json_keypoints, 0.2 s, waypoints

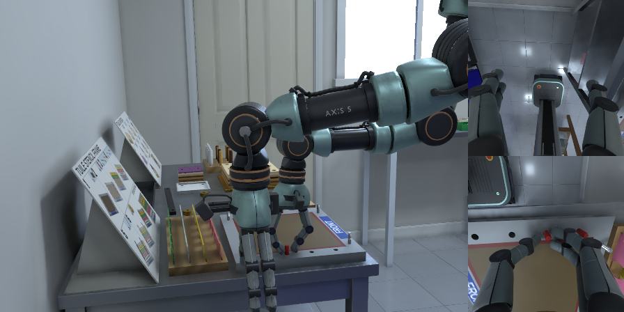R 483 -256 43, 9 7 -99, 100 2 10, 15, tips 0 -17 145, 12 17 147, -12 14 146. L 620 53 128, 0 0 -100, 0 -100 0, 126, tips 0 75 145, 12 -74 147, -12 -74 147. Base. Camera 731 687 450, -14 -97 -20, -99 15 -3
{"right": {"points": [471.5, -264.0, 162.1, 465.4, -256.2, 41.2, 500.2, -255.4, 44.5], "thumb": [0.0, -16.8, 145.3], "index": [11.5, 16.8, 147.2], "middle": [-11.5, 13.7, 146.0]}, "left": {"points": [619.9, 52.7, 248.3, 619.7, -20.1, 128.2, 619.5, 126.0, 128.5], "thumb": [0.0, 75.1, 145.4], "index": [11.5, -74.1, 146.5], "middle": [-11.5, -74.1, 146.5]}, "base": [0.0, 0.0, 0.000]}

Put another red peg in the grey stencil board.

{"right": {"points": [472.4, -263.9, 164.2, 464.9, -256.3, 43.3, 500.7, -255.4, 46.5], "thumb": [0.0, -17.7, 145.3], "index": [11.5, 17.8, 147.1], "middle": [-11.5, 15.5, 146.0]}, "left": {"points": [619.9, 52.5, 248.1, 619.8, -20.4, 128.0, 619.7, 125.7, 128.1]}, "base": [0.0, -0.2, 0.000]}
